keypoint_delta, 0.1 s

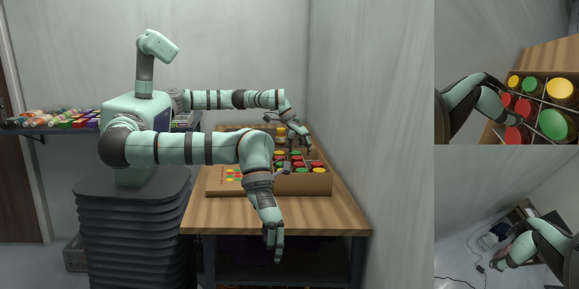R 89 404 578, 0 100 1, 16 1 -99, 38, tips 12 5 104, 13 73 105, 5 37 62. L 277 413 1158, 1 100 0, -79 1 61, 38, tips 12 -4 105, 13 -74 105, 5 -37 60. Base. Camera 546, -1 31 95, 100 4 0

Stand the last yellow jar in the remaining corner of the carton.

R500500501500499504501499495t500500500i500499500m500500500 L504501556497499503500499492t500500500i500500500m500500503 B500500500
